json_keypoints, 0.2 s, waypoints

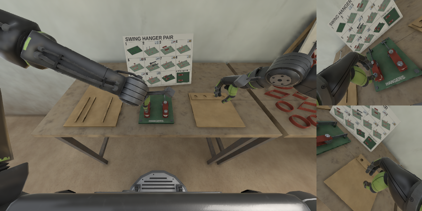R 435 -288 119, -1 -1 -100, 97 25 -1, 24, tips 15 27 124, 24 66 125, 6 66 125, -10 40 66, -21 39 59. L 420 56 83, 5 1 -100, -100 -6 -5, 22, tips 15 -28 124, 24 -65 125, 7 -65 125, -10 -41 66, -22 -39 59. Base. Head 0 50. Camera 98 -2 463, 64 0 -77, 0 -100 0
{"right": {"points": [435.4, -287.3, 239.0, 413.3, -293.7, 119.2, 456.2, -282.6, 118.9], "thumb": [15.4, 27.0, 124.0], "index": [24.0, 66.5, 124.9], "middle": [6.1, 66.3, 125.0], "ring": [-9.8, 40.4, 66.0], "little": [-21.0, 39.2, 59.2]}, "left": {"points": [414.2, 55.5, 203.2, 398.9, 55.1, 82.4, 441.0, 57.7, 84.4], "thumb": [15.3, -27.9, 124.5], "index": [23.8, -65.2, 125.0], "middle": [6.5, -65.1, 125.0], "ring": [-9.8, -40.7, 65.6], "little": [-21.6, -39.5, 59.1]}, "base": [0.0, 0.0, 0.000], "head": [-0.001, 0.871]}

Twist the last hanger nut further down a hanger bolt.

{"right": {"points": [435.4, -287.2, 239.3, 413.5, -293.6, 119.4, 456.2, -282.5, 119.2], "thumb": [15.4, 26.6, 124.0], "index": [24.0, 66.4, 124.9], "middle": [6.9, 66.8, 125.2], "ring": [-9.8, 40.6, 66.0], "little": [-21.5, 39.3, 58.6]}, "left": {"points": [411.6, 53.9, 202.3, 397.1, 49.8, 81.5, 436.6, 63.1, 83.5], "thumb": [15.2, -27.9, 124.5], "index": [23.6, -65.2, 124.9], "middle": [6.5, -64.3, 125.0], "ring": [-9.8, -40.7, 65.8], "little": [-21.0, -39.6, 58.6]}, "base": [0.1, -0.2, 0.000]}
